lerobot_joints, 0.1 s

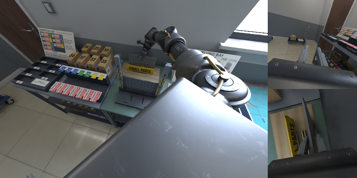R joints 81 44 -122 29 -37 43 64, 650 -592 109, 34 24 -91, 58 -82 0, 26. L joints -35 30 -24 115 53 5 20, 348 406 101, 96 29 0, 29 -96 0, 26. Torso joints 838. Base. Head -41 56. Camera 104 -47 702, 43 -37 -83, -65 -76 0
{"right_j1.pos": 80.5, "right_j2.pos": 44.4, "right_j3.pos": -122.1, "right_j4.pos": 29.4, "right_j5.pos": -36.6, "right_j6.pos": 42.8, "right_j7.pos": 64.3, "right_grip.pos": 23, "left_j1.pos": -35.2, "left_j2.pos": 29.8, "left_j3.pos": -24.3, "left_j4.pos": 115.2, "left_j5.pos": 53.3, "left_j6.pos": 5.3, "left_j7.pos": 19.8, "left_grip.pos": 23, "t1.pos": 837.7, "forward.pos": 0.0, "left.pos": 0.0, "turn_left.pos": 0.0, "pan.pos": -40.9, "tilt.pos": 55.8}

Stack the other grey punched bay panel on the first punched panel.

{"right_j1.pos": 80.5, "right_j2.pos": 44.2, "right_j3.pos": -122.2, "right_j4.pos": 29.2, "right_j5.pos": -36.6, "right_j6.pos": 42.9, "right_j7.pos": 64.3, "right_grip.pos": 0, "left_j1.pos": -35.2, "left_j2.pos": 29.8, "left_j3.pos": -24.3, "left_j4.pos": 115.2, "left_j5.pos": 53.3, "left_j6.pos": 5.3, "left_j7.pos": 19.8, "left_grip.pos": 23, "t1.pos": 837.6, "forward.pos": 0.0, "left.pos": 0.0, "turn_left.pos": 0.0, "pan.pos": -40.9, "tilt.pos": 55.8}
